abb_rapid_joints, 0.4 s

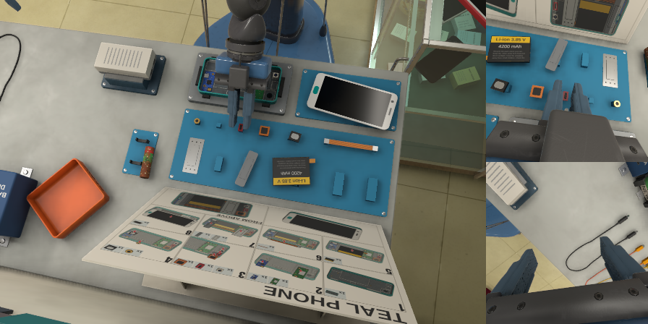R joints 9 14 101 4 -111 97, 521 -272 1046, 8 5 -100, 97 -25 7, 94. L joints -20 -14 92 -38 -42 53, 471 173 889, 71 18 -68, 23 -97 -2, 16. Torso joints 845. Base. Camera 698 357 1620, -20 -19 -96, -41 91 -9
T_ROB_R: MoveAbsJ [9.1,14.1,101.2,3.9,-110.9,96.8], vmax, fine, tool0;
T_ROB_R: g_MoveTo 94.0;
T_ROB_L: MoveAbsJ [-19.6,-14.5,91.5,-37.9,-41.6,53.0], vmax, fine, tool0;
T_ROB_L: g_MoveTo 16.4;
Set_torso [845.0];
Set_base [0.0,0.0,0.0];

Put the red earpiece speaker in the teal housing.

T_ROB_L: MoveAbsJ [-18.7,-13.8,90.2,-36.7,-40.0,52.8], vmax, fine, tool0;
Set_base [-0.1,0.1,0.0];
